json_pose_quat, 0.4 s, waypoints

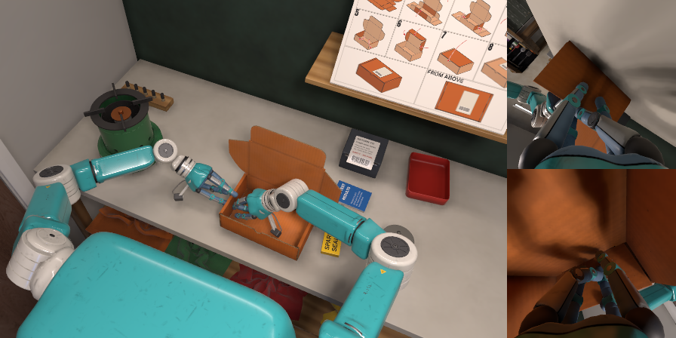R 457 50 887, 1 66 -75, -22 73 64, 0, tips 0 13 112, 18 0 131, 0 16 129, -18 0 131. L 466 103 907, -3 -88 -48, 4 48 -88, 2, tips 0 -25 109, 16 0 130, 0 -40 133, -18 0 131. Base. Camera -138 -227 1945, 56 23 -80, 39 -92 1
{"right": {"position": [0.457, 0.050, 0.887], "rotation": [0.045, -0.100, 0.930, 0.351], "gripper": 0.000, "thumb": [0.000, 0.013, 0.112], "index": [0.018, 0.000, 0.131], "middle": [0.000, 0.016, 0.129], "ring": [-0.018, 0.000, 0.131]}, "left": {"position": [0.466, 0.103, 0.907], "rotation": [0.002, -0.027, -0.859, 0.512], "gripper": 0.002, "thumb": [0.000, -0.025, 0.109], "index": [0.016, 0.000, 0.130], "middle": [0.000, -0.040, 0.133], "ring": [-0.018, 0.000, 0.131]}, "base": [0.000, 0.000, 0.000]}

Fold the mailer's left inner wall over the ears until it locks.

{"right": {"position": [0.457, 0.054, 0.885], "rotation": [0.043, -0.100, 0.930, 0.352], "thumb": [0.000, 0.016, 0.109], "middle": [0.000, 0.018, 0.130], "ring": [-0.020, 0.000, 0.131]}, "left": {"position": [0.464, 0.100, 0.886], "rotation": [0.007, -0.022, -0.865, 0.501], "gripper": 0.000, "thumb": [0.000, -0.025, 0.110], "index": [0.026, 0.000, 0.132], "middle": [0.000, 0.016, 0.113], "ring": [-0.021, 0.000, 0.131]}}
